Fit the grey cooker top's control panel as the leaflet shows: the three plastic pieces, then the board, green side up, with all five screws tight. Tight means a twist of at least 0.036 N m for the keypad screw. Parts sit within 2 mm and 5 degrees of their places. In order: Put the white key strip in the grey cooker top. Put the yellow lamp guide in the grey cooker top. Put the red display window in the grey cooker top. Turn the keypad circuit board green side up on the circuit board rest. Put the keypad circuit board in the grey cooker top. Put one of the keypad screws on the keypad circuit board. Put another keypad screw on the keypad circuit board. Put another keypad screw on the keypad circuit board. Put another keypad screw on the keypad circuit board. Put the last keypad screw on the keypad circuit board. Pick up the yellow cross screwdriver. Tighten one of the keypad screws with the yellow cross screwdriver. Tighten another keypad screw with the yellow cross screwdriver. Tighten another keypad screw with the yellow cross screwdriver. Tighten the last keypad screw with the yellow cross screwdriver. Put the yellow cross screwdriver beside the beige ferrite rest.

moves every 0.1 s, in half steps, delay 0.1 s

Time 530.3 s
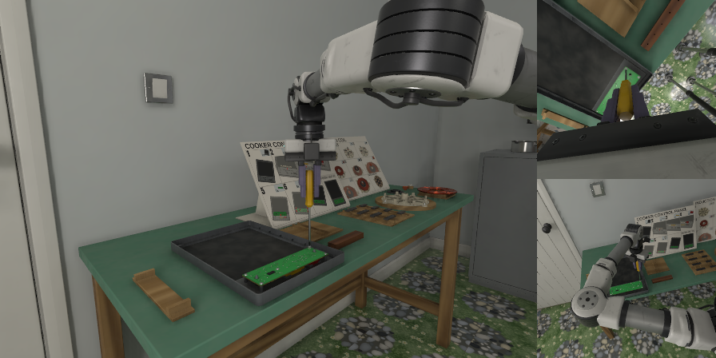C509 R526539416501600500599499487019e541480327

R494504502500618500500
R495504504500620500500
R498504504500620500500
R498504504500618500500
R499504506500618500500
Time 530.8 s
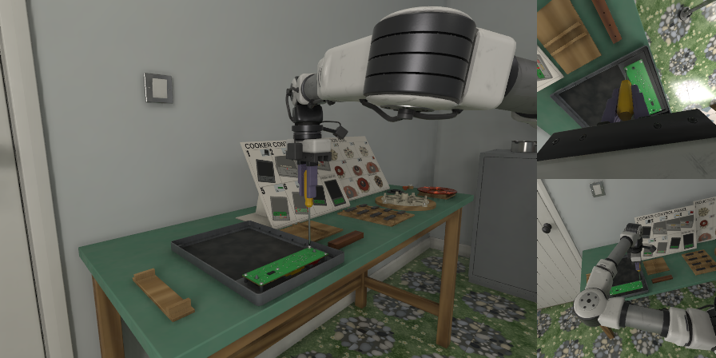C509 R525539417500600500538499407019e540484328

R501504504500618500500
R501504504500618500500
R502504503500620500500
R502504503500612500500
R501504502500572500500
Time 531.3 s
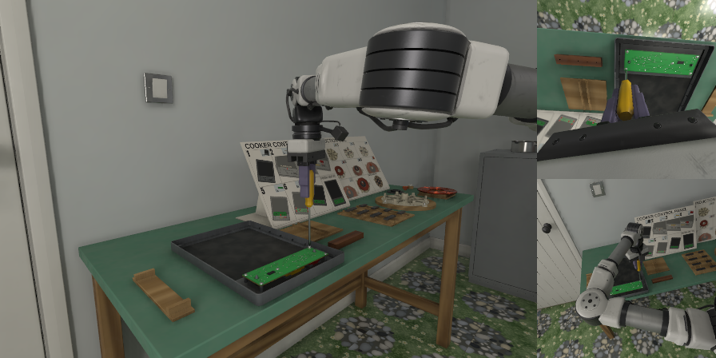C509 R526539419500600500439500421019e539486329

R500504500500528500500
R500504500500506500500
hold
hold
R500498500
